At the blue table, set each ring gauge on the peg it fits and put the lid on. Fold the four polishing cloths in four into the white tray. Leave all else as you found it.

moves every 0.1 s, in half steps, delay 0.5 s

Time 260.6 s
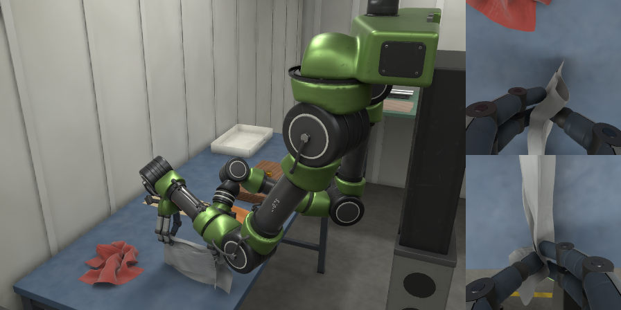C522 R485684503493598484544517588000t500491645i512504647m488503647e579660528 L448684521492598483544518588000t500505642i512494644m488494645e506648458

R517520529490500504500 L517518527492500504500
R517520529490500504500 L517518529492500504500
R517520529490500504500 L515518527492500504500
R515520529490500506500 L515520529492500504500
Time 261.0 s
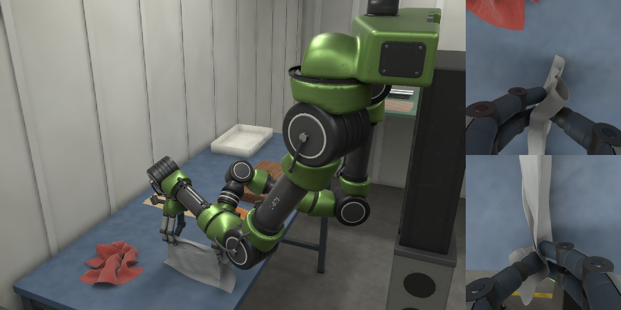C522 R488688507490597480544522587000t500491645i512504647m488503647e584660528 L450688526490597480543523587000t500505642i512494644m488494645e507647461

R515520529490500506500 L515518527492500504500
R517520527492500504500 L517518529492500504500
R517518527492500504500 L517518527492500504500
R515516527492500504500 L517516527492500504500
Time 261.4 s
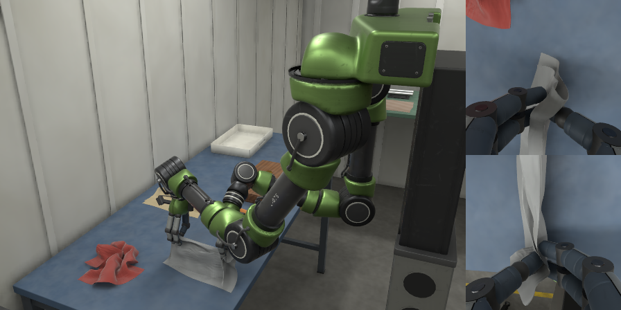C522 R490691512488596474543528586000t500491645i512504647m488503647e588660527 L453691531488596475543528586000t500505642i512494644m488494645e507646465

R515516527492500504500 L515516525492500504500
R515516525494500504500 L515514525494500504500
R515516525494500502500 L515514525494500504500
R515514523494500502500 L515514525
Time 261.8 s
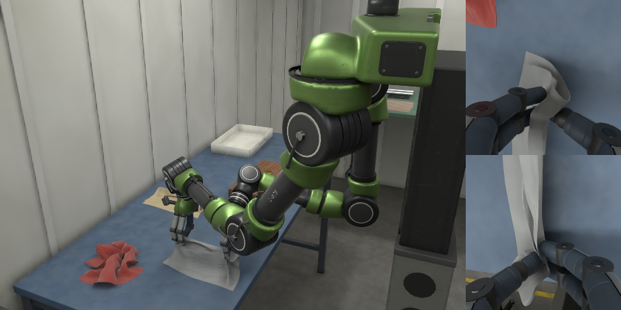C522 R493695517484594469542535584000t500491645i512504647m488503647e591659526 L455695536486594470542534584000t500505642i512494644m488494645e508644469

R515516525494500502500 L515514525496502504500
R515514525494500504500 L513512524494500504500
R515514525494500504500 L515514523494500504500
R515514522494500502500 L513512524494500502500
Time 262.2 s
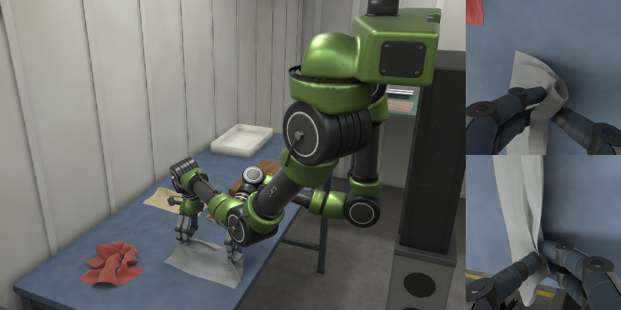C522 R495698522482592464541540582000t500491645i512504647m488503647e593659525 L458698541483592465541539583000t500505642i512494644m488494645e508641474

R509508516 L511508516
R504504506 L506502508
hold
hold
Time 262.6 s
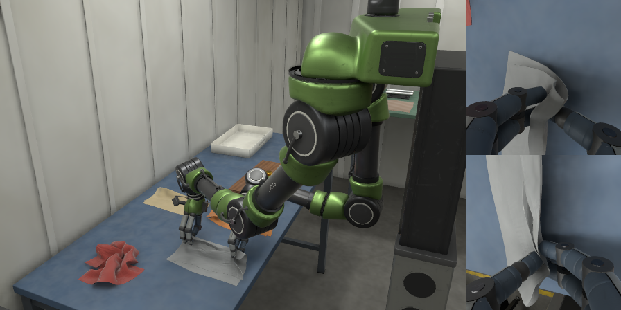C522 R497700527480590461540544580000t500491645i512504647m488503647e593659524 L460700546481591462540542581000t500505642i512494644m488494645e508638478

hold
hold
hold
hold
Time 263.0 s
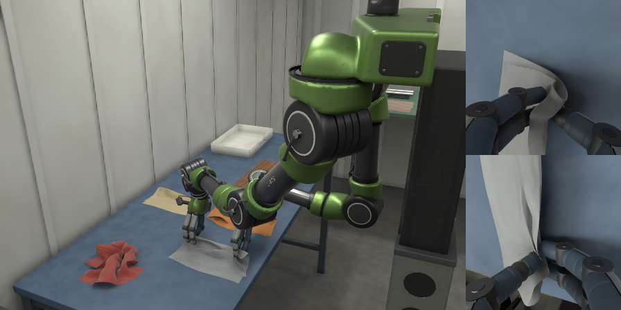C522 R499702530479588458540547579000t500491645i512504647m488503647e592659524 L462702549480589459540545580000t500505642i512495644m488494645e508635482

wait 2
Rt500519490i500486492m500486492 Lt500490495i500508497m500509496
Rt500505496i500500497m500501497 Lt500502500i500497500m500498499
Rt500488500i500516500m500517500 Lt500517503i500484502m500485502
Rt500482500i500521500m500522500 Lt500521503i500480502m500481502
Rt500480502i500522501m500521501 Lt500519503i500482502m500483502
Rt500489500i500512500m500512500 Lt500510501i500491501
Rt500496500m500504500
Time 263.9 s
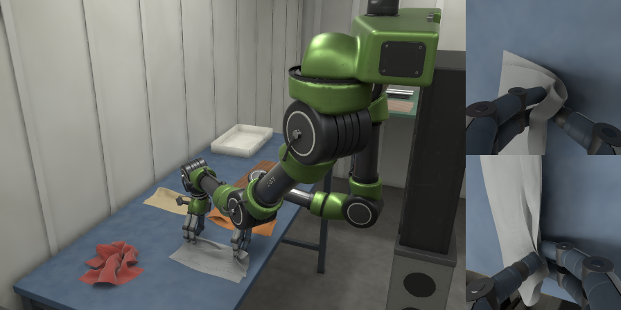C522 R499702530479589458540547579000t500491645i512504647m488503647e592659524 L462702549480589460540545580000t500505642i512494644m488494645e508635482

Lt500501500m500499500
hold
hold
R504492504 L504494504
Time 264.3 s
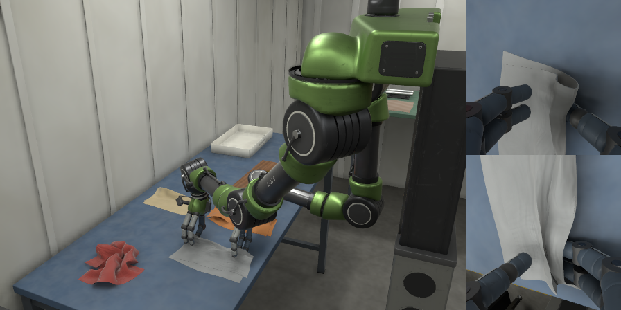C522 R499702530479588458540547579028t500476645i512522647m488522646e592659524 L462702549480589460540545580029t500524645i512477646m488478647e508635482

R506486510 L506488510
R509482516 L509482516
R509482518 L509480516
R511482518 L509480518
R509480516 L509482516
R508478514 L508480514
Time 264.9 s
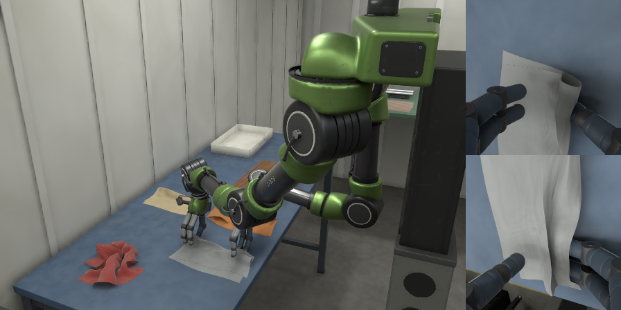C522 R499702531479589458540547579037t500472645i512526647m488526646e592659524 L462702549480589460540545580036t500527645i512474647m488474647e508635483

R506476512502500500500 L508476512
R504470504512500496500 L506470508510500496500
R502462498524500489500 L502464500518500491500
R498456490533498483500 L498458492528500487500
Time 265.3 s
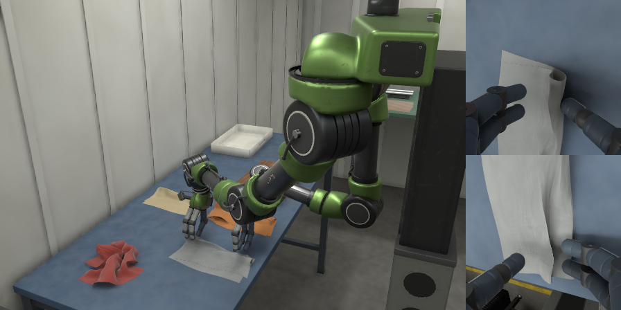C522 R501699534479588458540547579037t500472645i512526647m488526646e592659524 L463699553480589460540545580036t500527645i512474647m488474647e508633485

R495452484537498481500 L496452486531500485500
R493450482537500483500 L493450484535500483500
R493450484537500483500 L495450482535500481500
R495452484537500483500 L495450482535500481500
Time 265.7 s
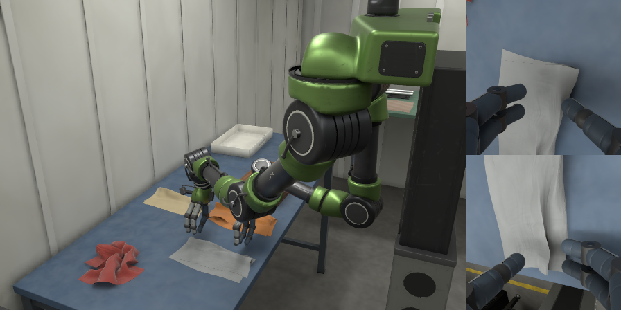C522 R502694536480590461541543580037t500472645i512526647m488526646e591659524 L464695555481591462541542581036t500527645i512474647m488474647e508632486

R496454486535500483500 L495452484533500483500
R498466488524500487500 L496464488524500489500
R498482492512500494500
hold
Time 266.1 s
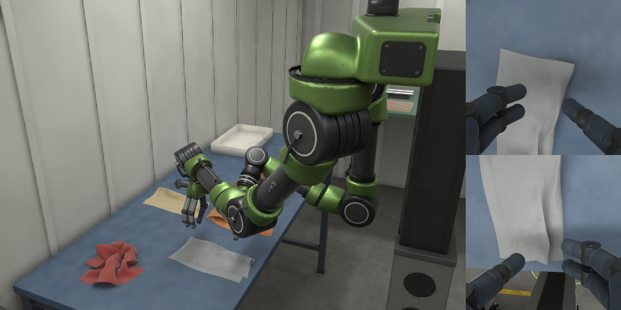C522 R501687535491598482544520588037t500472645i512526647m488526646e590660526 L464687554490597480544522587036t500527645i512474647m488474647e508638478

hold
hold
hold
B501499500
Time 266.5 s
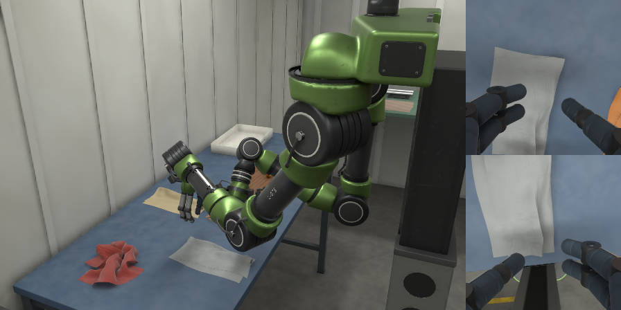C522 R500680533500600500544500590037t500472645i512526647m488526646e584660528 L463680552499600498545503589036t500527645i512474647m488474647e507643471

R502498498 B507493500
B517482500
B527472500
B532467500
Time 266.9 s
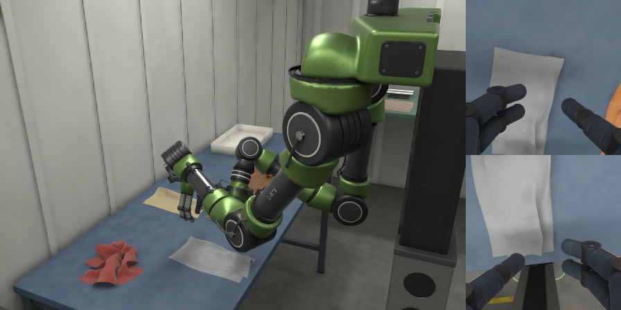C522 R500680533501600501544499590037t500472645i512526647m488526646e584660528 L463680552499600498545502589036t500527645i512474647m488474647e507643470

B529470499
B520480499
B510492500
B509500500
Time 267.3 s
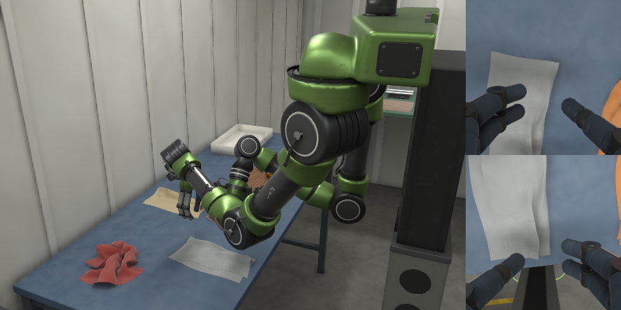C522 R499679537501600502544498590037t500472645i512526647m488526646e582660532 L461679556499600499545502589036t500527645i512474647m488474647e505643474

B518502500
B531502500
B542500500
B550499500
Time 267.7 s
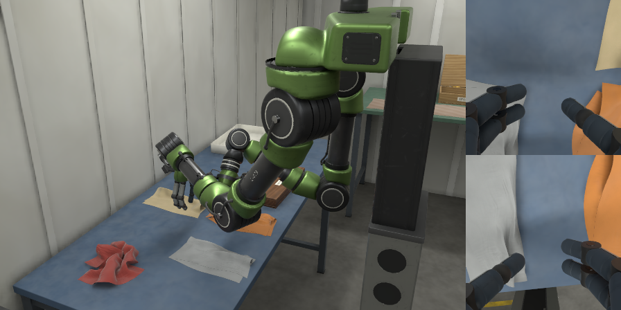C522 R492680556501600500545500589037t500472645i512526647m488526646e577660548 L455681575499600497545503589036t500527645i512474647m488474647e500643490

B554499499
B553500499
B548500500
B541500500
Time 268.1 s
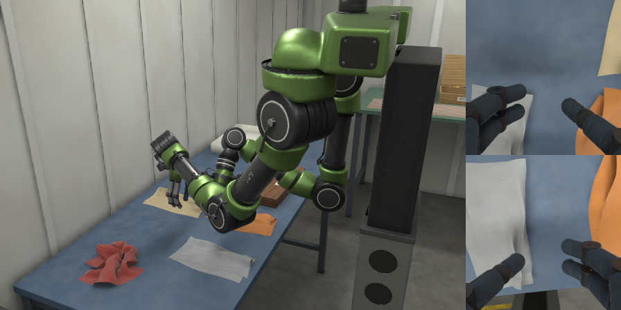C522 R486679554500600502544499590037t500472645i512526647m488526646e570660551 L449678573498600499545502589036t500527645i512474647m488474647e493643493

B532501500
B521501500
hold
hold
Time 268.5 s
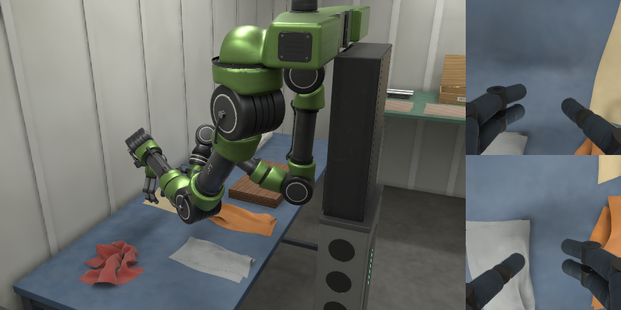C522 R464680567501600500545499589037t500472645i512526647m488526646e550660560 L427680586499600498545502589036t500527645i512474647m488474647e473643502

hold
hold
hold
hold
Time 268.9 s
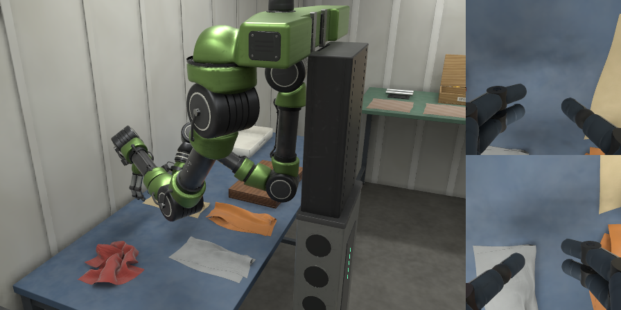C522 R454680571501600501545499589037t500472645i512526647m488526646e538660565 L416680590499600498545502589036t500527645i512474647m488474647e461643507

hold
hold
hold
hold
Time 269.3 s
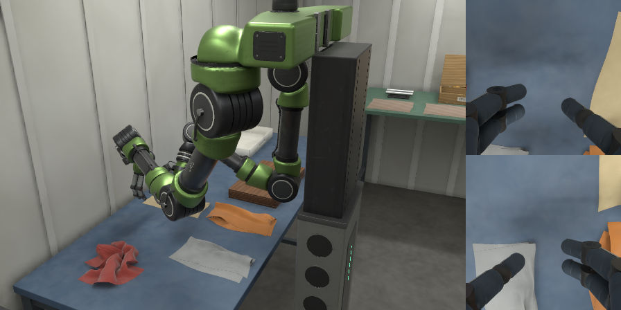C522 R455679570500600501545499589037t500472645i512526647m488526646e538660565 L418679589499600498545502589036t500527645i512474647m488474647e461643507

hold
hold
hold
L483492479500502500500t500503500i500497500m500497500
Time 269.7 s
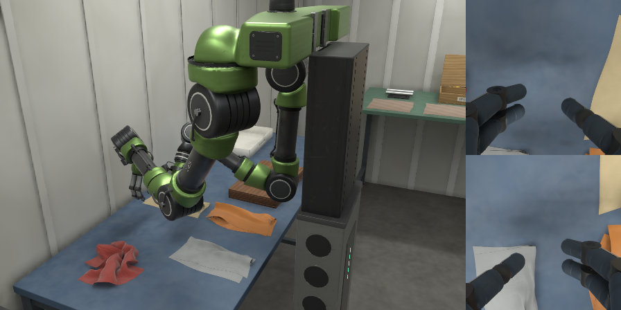C522 R454680571501600501545499589037t500472645i512526647m488526646e537660565 L417680590499600498545502589036t500527645i512474647m488474647e460643508

L469482461t500504500i500495500m500496500
L456476445500504500500t500505500i500494500m500495500
L452474442i500496500
L450476440500504500500t500505500i500495500m500495500
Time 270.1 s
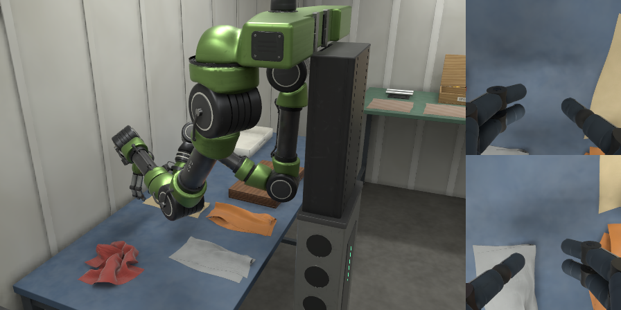C522 R454680570501600501545499589037t500472645i512526647m488526646e538660565 L417680590499600498545502589036t500527645i512474647m488474647e460643508

L450476442500504500500
L450476442500504500500t500506500i500494500m500494500
L452476444500504500500t500503500i500496500m500496500
L452476442500504500500t500506500i500494500m500494500
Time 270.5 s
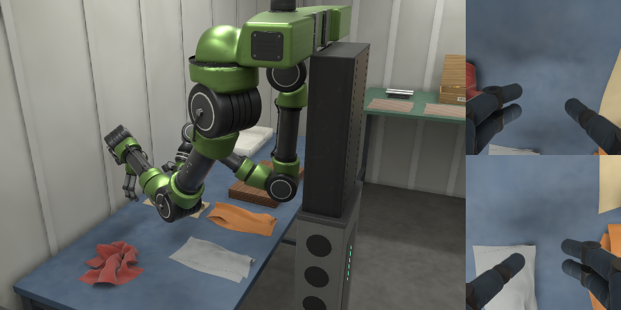C522 R454680570501600501545499589037t500472645i512526647m488526646e538660565 L412677584499600498547502588044t500531645i512470647m488470647e459643506

L452474444500506500500t500504500i500496500m500496500
L452474442t500506500i500494500m500494500
L454476446500504500500
L469484461
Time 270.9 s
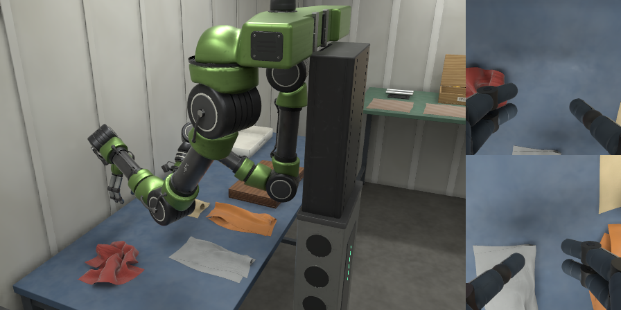C522 R454680570501600501545499589037t500472645i512526647m488526646e538660565 L402673574499600498549502587055t500537645i512465647m488465647e455643502

hold
hold
hold
L502498500
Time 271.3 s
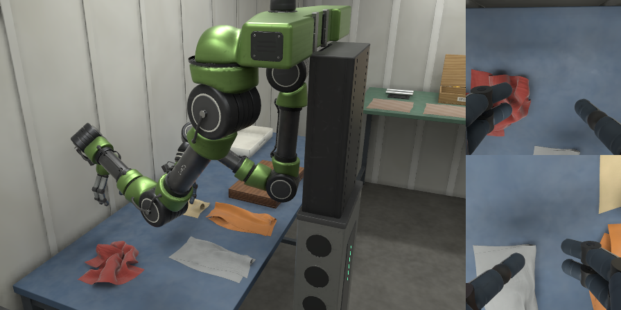C522 R454680570501600501545499589037t500472645i512526647m488526646e538660565 L394669564499600499551501586066t500542645i512459647m488459647e450642499

hold
L493502482500498500500t500502500i500498500m500498500
L482510455500494500500
L472516429500490500500t500504500i500496500m500496500
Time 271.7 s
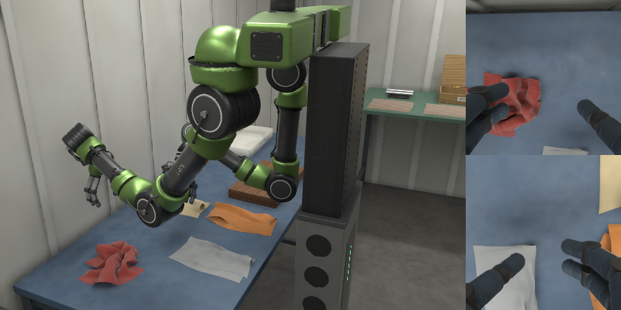C522 R454680570501600501545499589037t500472645i512526647m488526646e538660565 L391668561499600499552501586069t500544645i512457647m488458647e448641498

L467520415500488500500
L465518413500488500500t500504500i500496500m500496500
L465520413500488500500m500497500
L465520413500488500500t500504500i500496500m500496500
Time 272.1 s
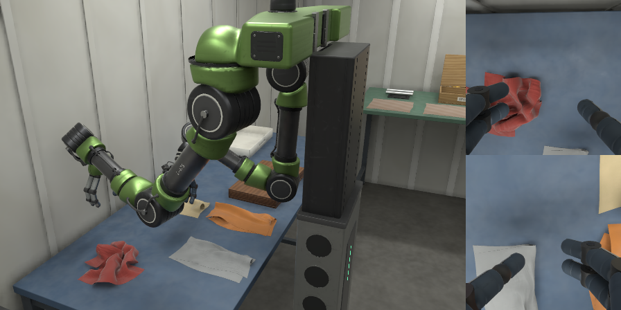C522 R454680570501600501545499589037t500472645i512526647m488526646e538660565 L390668559499600499551502586071t500545645i512457647m488457647e447641498

L465520413500488500500
L472516429500490500500t500502500
L482508457
hold
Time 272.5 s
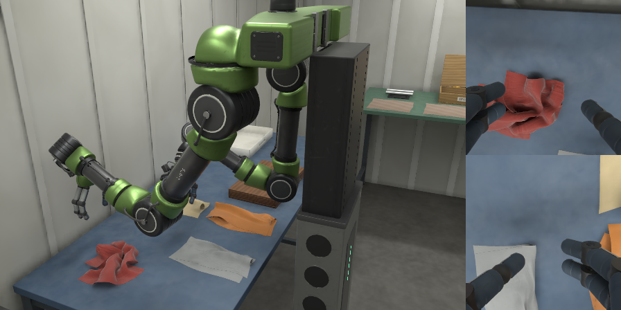C522 R454679570501600501545499589037t500472645i512526647m488526646e538660565 L384671546500600499545501589078t500549645i512453647m488453647e447644491

hold
hold
hold
hold
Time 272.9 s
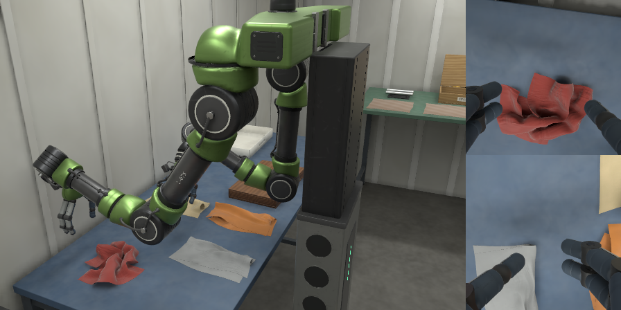C522 R454680570501600501545499589037t500472645i512526647m488526646e538660565 L378675532500600499539501592084t500551646i512450647m488450647e447645485

hold
L502498500
hold
hold
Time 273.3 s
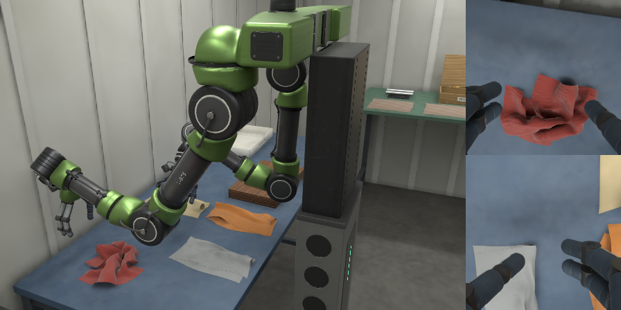C522 R454680570501600501545499589037t500472645i512526647m488526646e538660565 L377675531500600499539501592084t500551646i512450647m488450647e447645484

R491502478t500502500i500498500m500499500 L504506500t500498500i500501500m500501500
R478506457t500507498i500494499m500494499 L506512500t500492500i500506500m500506500
R468508439500502500500t500504500i500495500m500496500 L508520498t500495500i500504500m500504500
R466508433t500503500 L508520498t500495500i500505500m500505500
R466508433t500509498i500493498m500493498 L508520498t500496500i500505500m500505500
R466508433t500503500i500496500m500496500 L510520500t500495500
R466508435500502502500t500503501 L510520500t500495500i500505500m500505500
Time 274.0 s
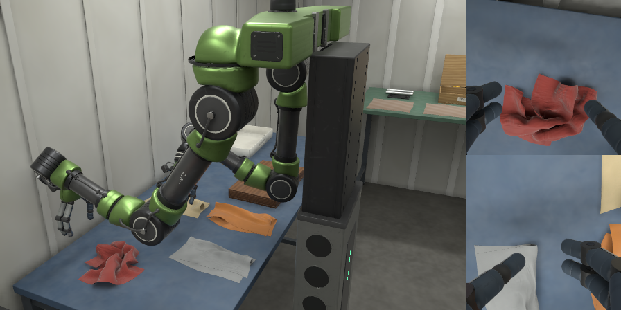C522 R453680569501600501545499589035t500473645i512526647m488526646e538660565 L377675531500600499539501592083t500551646i512450647m488450647e447645484

R466508435t500499501m500501501 L510520498t500495500i500505500m500505500
R466508437t500508498i500494499m500494499 L508520498t500495500i500505500m500505500
R466508437t500504501i500496501m500496501 L508520498t500495500i500505500m500505500
R466508437498502500500i500496501 L508520498t500495500i500505500m500505500
